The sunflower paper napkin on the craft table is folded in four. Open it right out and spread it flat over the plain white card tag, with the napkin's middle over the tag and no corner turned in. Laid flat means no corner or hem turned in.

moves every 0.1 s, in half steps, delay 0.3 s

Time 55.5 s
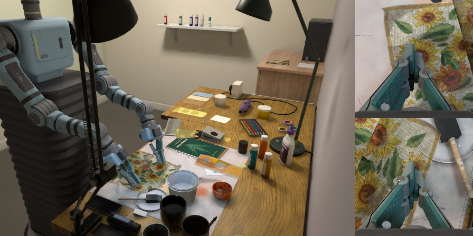C524 R463661460554584489480500402000e377602487 L485661497532583455428491431000e420596556

L520508534
L519508532
L520508534
L520508534
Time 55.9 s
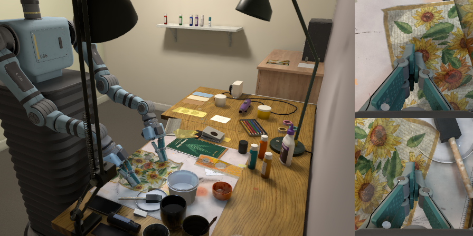C524 R463661460554583489480500402000e376602487 L488661502532583455428491431000e421597559

L520508534
L520508534
L519508532
L518508528
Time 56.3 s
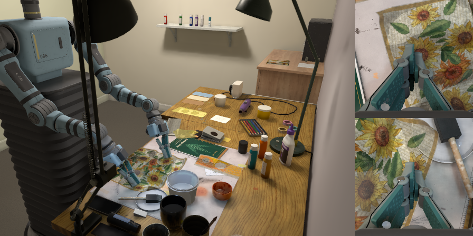C524 R463661460554583489480500402000e377602487 L492661509532583455428490431000e423598563

L512508522
L508508512
hold
hold
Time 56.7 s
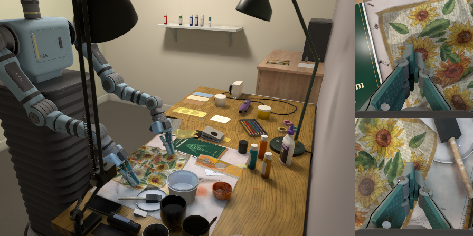C524 R463661460554583489480500402000e377602487 L495661515532583455428491431000e426598567

hold
hold
hold
hold
